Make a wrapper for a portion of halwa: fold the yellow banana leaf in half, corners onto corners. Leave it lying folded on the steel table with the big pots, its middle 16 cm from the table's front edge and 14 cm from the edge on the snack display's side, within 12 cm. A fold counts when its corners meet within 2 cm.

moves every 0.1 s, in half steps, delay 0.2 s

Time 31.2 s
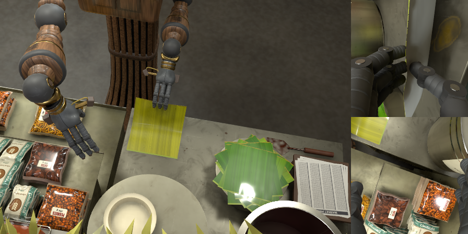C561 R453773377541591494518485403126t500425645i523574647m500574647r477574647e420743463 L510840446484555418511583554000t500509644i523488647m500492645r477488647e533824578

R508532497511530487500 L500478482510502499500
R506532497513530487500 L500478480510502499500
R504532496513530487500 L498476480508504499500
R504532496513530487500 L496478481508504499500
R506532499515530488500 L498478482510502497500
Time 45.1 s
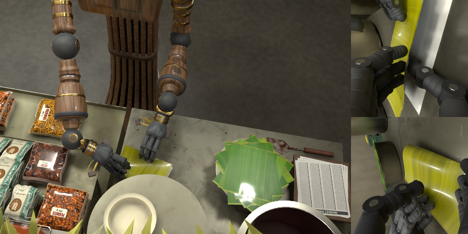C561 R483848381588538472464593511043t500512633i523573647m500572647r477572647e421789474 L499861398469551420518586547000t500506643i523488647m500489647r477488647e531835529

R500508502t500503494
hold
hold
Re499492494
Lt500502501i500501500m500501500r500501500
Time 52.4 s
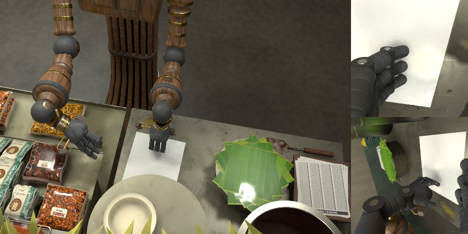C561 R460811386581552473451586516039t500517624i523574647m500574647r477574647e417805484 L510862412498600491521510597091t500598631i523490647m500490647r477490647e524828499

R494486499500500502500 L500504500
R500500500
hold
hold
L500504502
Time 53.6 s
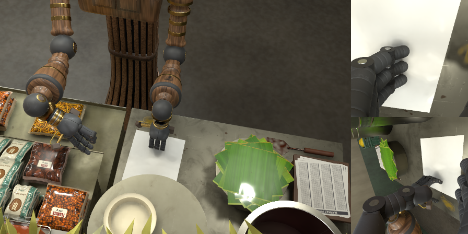C561 R457806386580554473449584517039t500517624i523574647m500574647r477574647e416803483 L510863418498600491520510598090t500598631i523491646m500490646r477491646e524831505

L498510578492496501500
L498514578484496502500
L498516580477496504500
L499520582474498503500
L504524581472498503500m500501500
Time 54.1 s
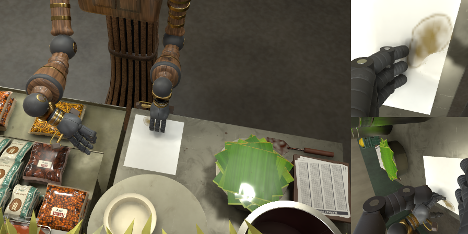C561 R457805386580554473449584517039t500517624i523574647m500574647r477574647e416803483 L509864438496597477515523596091t500598631i523490647m500490647r477490646e523835532

L508526573474498503500
L507524547486500503500
L504522519
L502520502504500498500
L502520502
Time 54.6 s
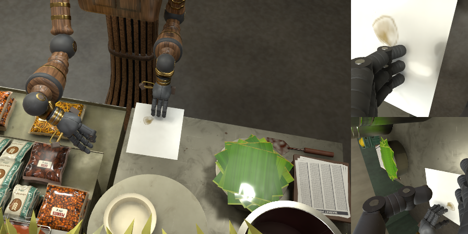C561 R457805387580554473449584516039t500517624i523574647m500574647r477574647e416803483 L510865452493590456513544589094t500598631i523486648m500486648r477487647e524832560

hold
L504518504504500498500
L503506506492502501500
L503494510480502502500
L503490510472500503500
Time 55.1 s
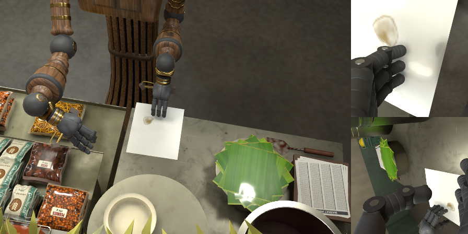C561 R457806386580554473449584517039t500517624i523574647m500574647r477574647e416803483 L510865452493588453513547587093t500598631i523487648m500487647r477488647e524831563

L501492512467500505500
L500496516467500505500
L500500516467500505500
L501506514467500505500
L503508512467500505500
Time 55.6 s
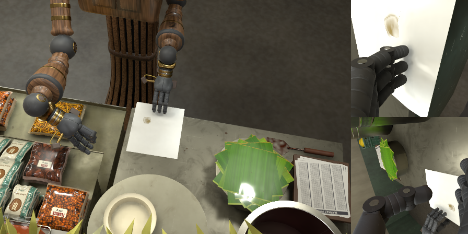C561 R457805387580554473449584516039t500517624i523574647m500574647r477574647e416803483 L511863455489571430511571570090t500598631i523490647m500490647r477490647e526822581

L501510512467500505500
L501512512465500504500
L501512512465500504500
L501512510469500505500
L502508504481500504500
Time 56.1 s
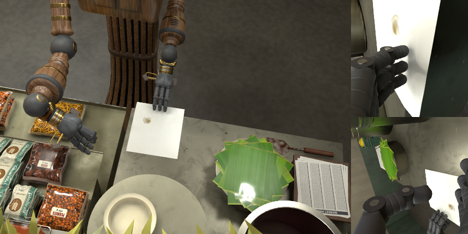C561 R457805386580554473449584517039t500517624i523574647m500574647r477574647e416803483 L511866458487545412507589544090t500598631i523490647m500490647r477490647e528815591

hold
L500500500498500500500
hold
hold
L500498500t500482512i500499499m500505497r500498500
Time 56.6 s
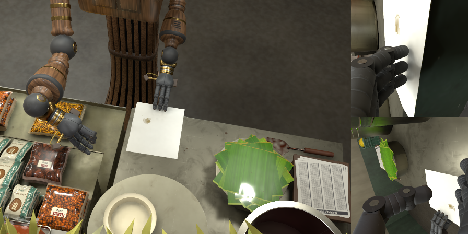C561 R458806386580554473449584517039t500517624i523574647m500574647r477574647e416803483 L511867459486537408506593536090t500598631i523490647m500490647r477490647e529814592

Lt500484510
Lt500475514i500499500m500504498
Lt500471512
Lt500469510m500501500
Lt500468507
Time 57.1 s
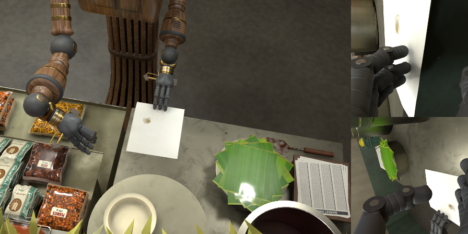C561 R458806386580554473449584517039t500517624i523574647m500574647r477574647e416803483 L511867459486537408506593536062t500575645i523489647m500495644r477489647e529814592

Lt500468504
Lt500468500
Lt500468497
Lt500471494
Lt500477493
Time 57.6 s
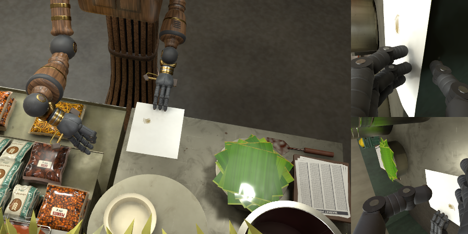C561 R458805386580554473449584517039t500517624i523574647m500574647r477574647e416803483 L511867459486537408506593536012t500525651i523489647m500495644r477488647e529814592

Lt500483493
hold
hold
hold
hold
L500494500
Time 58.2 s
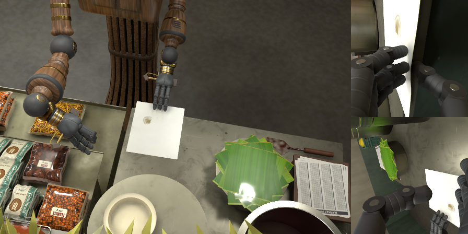C561 R458805386580554473449584517039t500517624i523574647m500574647r477574647e416803483 L511867459486537408506593536000t500510645i523489647m500492645r477488647e529814592

L500470496504500500500
L501444492508500499500
L498434482510502497500
L495436471512502497500
L494440463514502497500
L492442459516502498500
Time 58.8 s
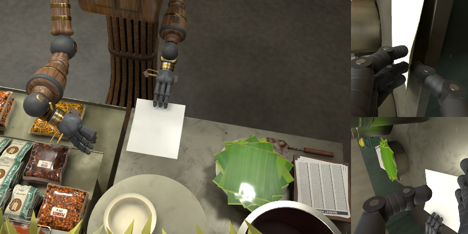C561 R458805386580554473449584517039t500517624i523574647m500574647r477574647e416803483 L511855456486543411507590542000t500510645i523489647m500492645r477488647e528815591

L490442457518504498500
L490444457521506496500
L488446457523504496500
L487448454523504496500
L487450452523506496500
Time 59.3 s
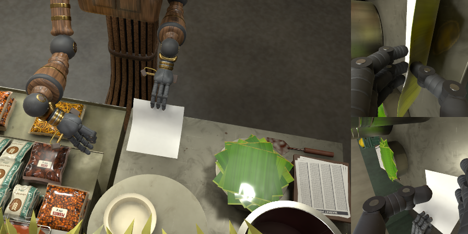C561 R458805386580554473449584517039t500517624i523574647m500574647r477574647e416803483 L508838443485560421512580559000t500510645i523489647m500492645r477488647e525828571

L487452450523506494500
L485454448523504494500
L483454448521504496500
L483458448519504496500
L484460446519506496500
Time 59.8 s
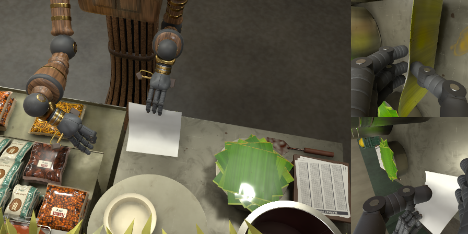C561 R458806386580554473449584517039t500517624i523574647m500574647r477574647e416803483 L504825429484575436518566573000t500510645i523489647m500492645r477488647e518835533

L484460444516506498500
L486462442514504497500
L484466442515504496500
L484468444512506497500
L490472463506504499500
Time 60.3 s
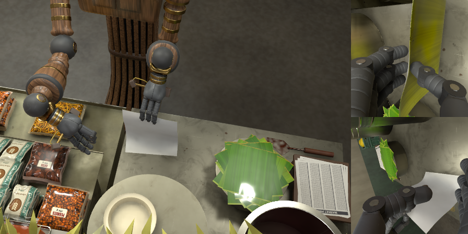C561 R458806386580554473449584517039t500517624i523574647m500574647r477574647e416803483 L499815414485585449524553581000t500510645i523489647m500492645r477488647e513828501

L496478483
L499484494498500500500
L500486498
L500492498
L498498496
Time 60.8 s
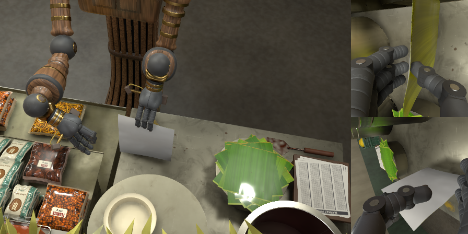C561 R458806386580554473449584517039t500517624i523574647m500574647r477574647e416803483 L498810408484586451526551582000t500510645i523489647m500492645r477488647e512824492

L498502496
L498502496
L498506496502500500500
L497510492504500498500
L496510485506500499500
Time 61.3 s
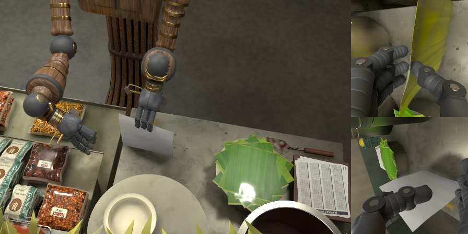C561 R457806386580554473449584517039t500517624i523574647m500574647r477574647e416803483 L497810407484586452526551582000t500510645i523489647m500492645r477488647e512824491

L494510481506500499500
L493510475506500497500
L491508471506500497500
L489508469506500499500
L489510469506500499500
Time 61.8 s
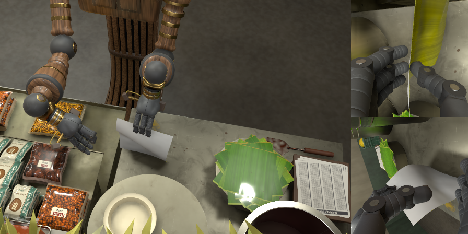C561 R458806386580554473449584517039t500517624i523574647m500574647r477574647e416803483 L496813401486589457527545585000t500510645i523489647m500492645r477488647e510820487

L491512473
L493512475
L494514477
L494514481498500502500
L495508489
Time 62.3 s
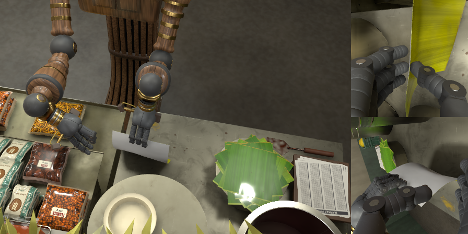C561 R458806386580554473449584517039t500517624i523574647m500574647r477574647e416803483 L493816393487591460527542587000t500510645i523489647m500492645r477488647e509817482

hold
hold
hold
hold
hold
hold
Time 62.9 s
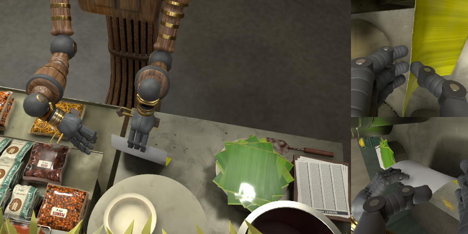C561 R458806386580554473449584517039t500517624i523574647m500574647r477574647e416803483 L492818391487590459527543586000t500510645i523489647m500492645r477488647e509817482

L496502481492498501500
L490506463484498502500
L488512461479500504500
L490516465477500506500
L493524473475500507500
L496528481473500509500
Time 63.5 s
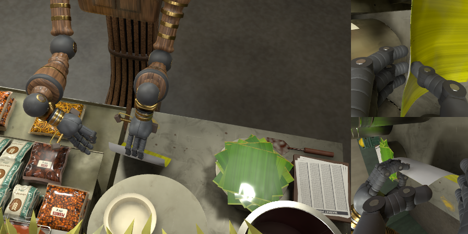C561 R457806386580554473449584517039t500517624i523574647m500574647r477574647e416803483 L490820383484583447525555580000t500510645i523489647m500492645r477488647e509819485

L497532490473500509500
L498532498473500507500
L500534504473500507500
L501534506471500507500
L503534508471500507500
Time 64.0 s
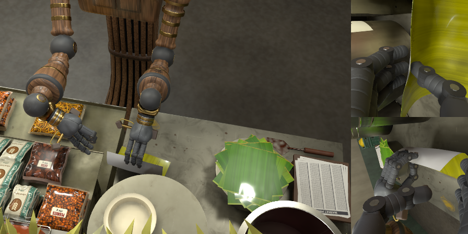C561 R458806386580554473449584517039t500517624i523574647m500574647r477574647e416803483 L489829379478566428519575563000t500510645i523489647m500492645r477488647e512827498

L503532510473500509500
L503532510473500509500
L505534511473500507500
L504534515473500507500
L504536519473500507500
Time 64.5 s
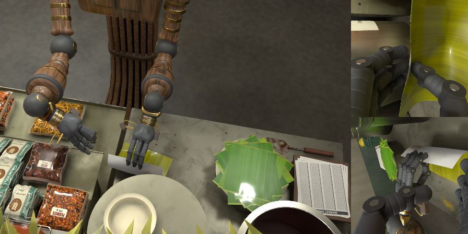C561 R458806386580554473449584517039t500517624i523574647m500574647r477574647e416803483 L490839382474541413512591539000t500510645i523489647m500492645r477488647e516833514

L506538523475500507500
L507538527477500508500
L511536531481500506500
L513534534490500503500
L512526537498500500500
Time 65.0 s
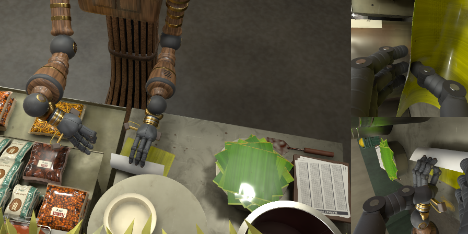C561 R458806386580554473449584517039t500517624i523574647m500574647r477574647e416803483 L491848388472522407506598521000t500510645i523489647m500492645r477488647e521835527

L512520541504500498500
L512512543508500497500
L512506541510500497500
L507502525
L501500508
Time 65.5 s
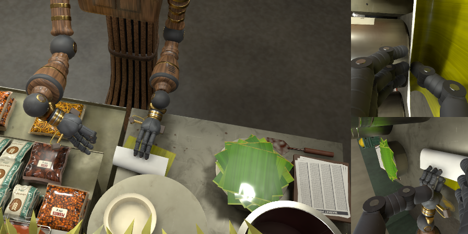C561 R458806386580554473449584517039t500517624i523574647m500574647r477574647e416803483 L495853399472526408508597525000t500510645i523489647m500492645r477488647e524835538

hold
hold
hold
hold
hold
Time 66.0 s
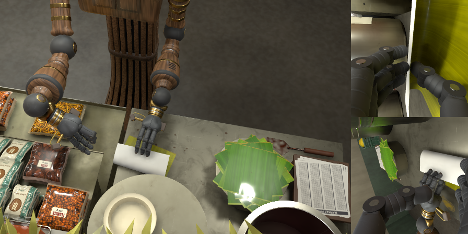C561 R457806386580554473449584517039t500517624i523574647m500574647r477574647e416803483 L495853400472527408508596525000t500510645i523489647m500492645r477488647e524835539

hold
L500498500
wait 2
L500498502
R500502500
R500510500e500512500 L500498500e500512500
R500520500e500524500 L500498500e500524500
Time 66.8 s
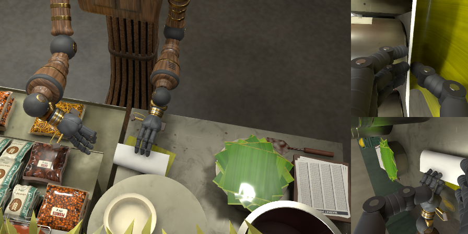C561 R458806386580554473449584517039t500517624i523574647m500574647r477574647e416803483 L495853400472526408508596525000t500510645i523489647m500492645r477488647e524835539

R500528500e500530500 Le500530500
R500530500e500532500 Le498532498
R500534502e500536500 Le498536498
R500534502e500538500 Le498538496
R500534500e500536500 Le498536496
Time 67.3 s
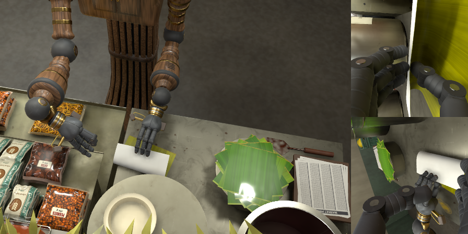C561 R458813386580554473449584517039t500517624i523574647m500574647r477574647e416811483 L495853400472527408508596525000t500510645i523489647m500492645r477488647e523844539

R500532500e500532500 Le498534496
R500528500e500528500 L500500500e498528496
R500520502e500522500 Le498522496
R500512502e500514500
hold
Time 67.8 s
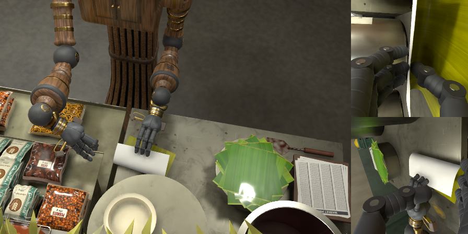C561 R458822386580554473449584517039t500517624i523574647m500574647r477574647e416819483 L495853400472527408508596525000t500510645i523489647m500492645r477488647e523852538

hold
hold
hold
L503512506504502500500
L507520511506506499500
L510516515504508498500
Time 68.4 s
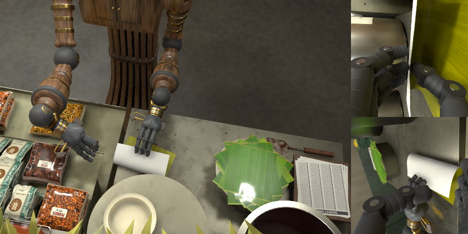C561 R457823386580554473449584517039t500517624i523574647m500574647r477574647e416820483 L495853400472527408508596526000t500510645i523489647m500492645r477488647e524853538

L516508520504510498500
L518504522504510498500
L518502522504510498500
L518500522502510500500
L518500522500510500500
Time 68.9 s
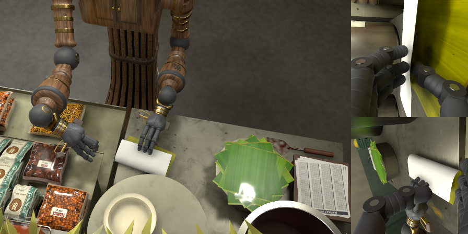C561 R458823386580554473449584517039t500517624i523574647m500574647r477574647e416820483 L499857405465532412512595529000t500510645i523489647m500492645r477488647e536852540

L518502522500510500500
L518500520500510500500
L511498513
hold
R500500500
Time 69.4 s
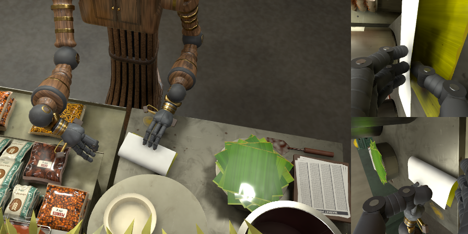C561 R458823386580554473449584517039t500517624i523574647m500574647r477574647e416820483 L504857411457532416515595529000t500510645i523489647m500492645r477488647e549850543

hold
L500500500
hold
L502500500
L502502500
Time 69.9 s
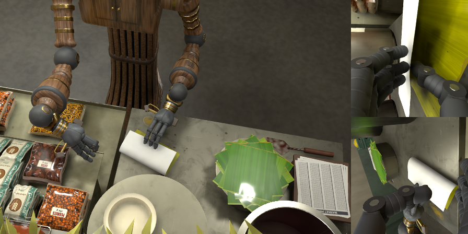C561 R458823386580554473449584517039t500517624i523574647m500574647r477574647e416820483 L503857411457532416515595529000t500510645i523489647m500492645r477488647e548850543

hold
hold
hold
hold
L494482477511502495500
L487466452519504490500
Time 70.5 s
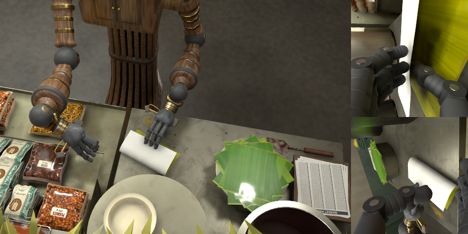C561 R458823386580554473449584517039t500517624i523574647m500574647r477574647e416820483 L504857411457534416515594530000t500510645i523489647m500492645r477488647e549849543

L484464446523502488500
L481468450526502487500
L479466456528500485500
L478468463528500485500
L479474468528500485500
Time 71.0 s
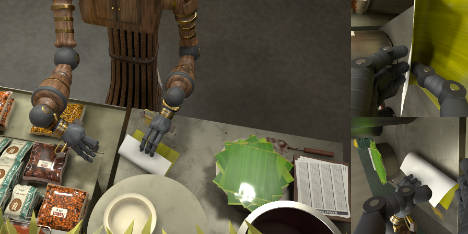C561 R458823386580554473449584517039t500517624i523574647m500574647r477574647e416820483 L499849398461555426526584548000t500510645i523489647m500492645r477488647e539851518

L479478468528500485500
L481482470530500487500
L483486472530500487500
L485488474528500485500
L486490478526500485500
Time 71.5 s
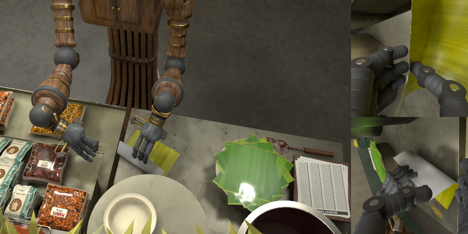C561 R458823386580554473449584517039t500517624i523574647m500574647r477574647e416820483 L493844389471579446537561570000t500510645i523489647m500492645r477488647e523844495

L491492489515500492500
hold
L502500502500500500500
hold
hold
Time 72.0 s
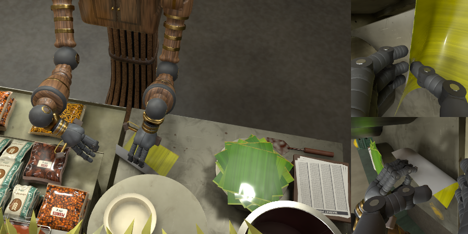C561 R458823386580554473449584517039t500517624i523574647m500574647r477574647e416820483 L492843387475585454540552575000t500510645i523489647m500492645r477488647e517838486

hold
hold
Lt500499498i500501500m500498501r500502500
Lt500514500
Lt500520503m500499501
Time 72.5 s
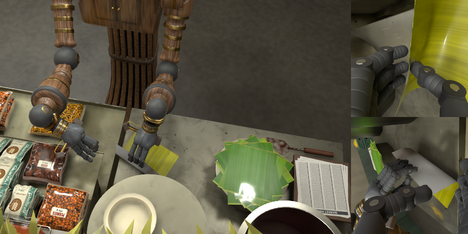C561 R458823386580554473449584517039t500517624i523574647m500574647r477574647e416820483 L492843387475585454540552575000t500509645i523489647m500491646r477489647e517838486

Lt500525505i500501500
Lt500526503
Lt500526500
Lt500526498
Lt500526496
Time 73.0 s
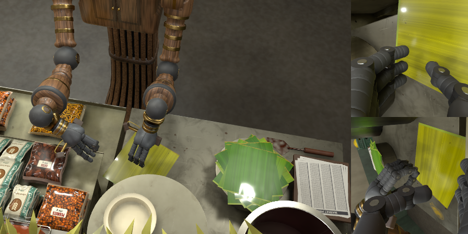C561 R458823386580554473449584517039t500517624i523574647m500574647r477574647e416820483 L492843387475585454540552575031t500539649i523490647m500490647r477490647e517838486

Lt500525495
L500498500t500520495
Lt500515496
Lt500511497
Lt500509497
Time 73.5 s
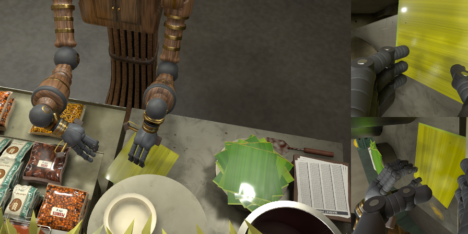C561 R458823386580554473449584517039t500517624i523574647m500574647r477574647e416820483 L492843387475585454540552575063t500571643i523490647m500490647r477490647e517838486

Lt500508497
Lt500508497
Lt500507498
Lt500506498
Lt500506497
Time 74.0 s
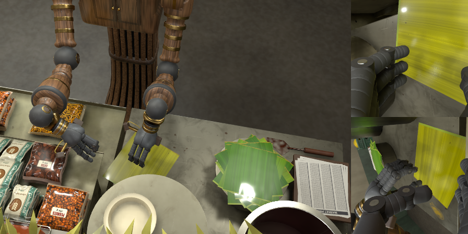C561 R458823386580554473449584517039t500517624i523574647m500574647r477574647e416820483 L492843387475585454540552575075t500583639i523490647m500490647r477490647e517838486

L500498502t500507496
Lt500507496
Lt500506496
R500494500 L500494500t500506496
R500482500e500484500 L500482500t500505496e498482498
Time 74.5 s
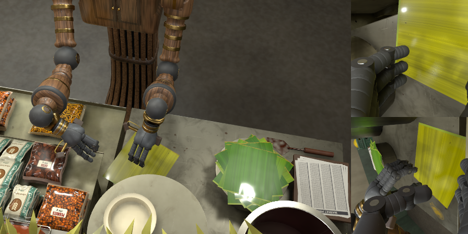C561 R458823386580554473449584517039t500517624i523574647m500574647r477574647e416820483 L492842387475585454540552575085t500593635i523490647m500490647r477490647e517838486

R500466502e500466500 L500466500t500504497e498466500
R500452502e500456500 L500452502t500504497e498456498
R500446502e500456498 L500446502e499454494
R500452502e500458498 L500452502e498458496
R500462500e500462500 L500462500e500460500
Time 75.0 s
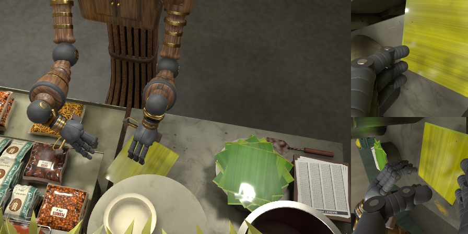C561 R458813386580554473449584517039t500517624i523574647m500574647r477574647e416811482 L492832387475585454540553575090t500598630i523490647m500490647r477490647e517829485

R500468500e500462502 L500468500e500462502
R500478500e500468504 L500478500e499468506
R500492502 L500492502
hold
hold
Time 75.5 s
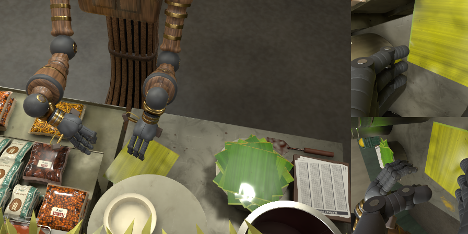C561 R458806386580554473449584517039t500517624i523574647m500574647r477574647e416803483 L492825387475585454540552575091t500599630i523490647m500490647r477490647e517821486

hold
hold
L514520522511502495500
L528544543519502490500
L531556548522504486500
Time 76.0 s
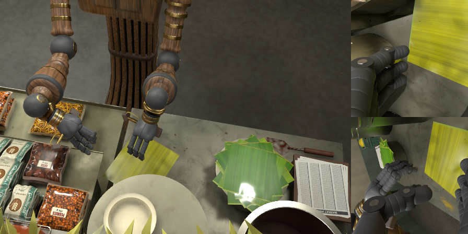C561 R457806386580554473449584517039t500517624i523574647m500574647r477574647e416803483 L493827389476587457541549576091t500599630i523490647m500490647r477490647e518821486

L528558543524504486500
L524560539524504486500
L520564536524504486500
L517566532523502488500
L515570530521502488500
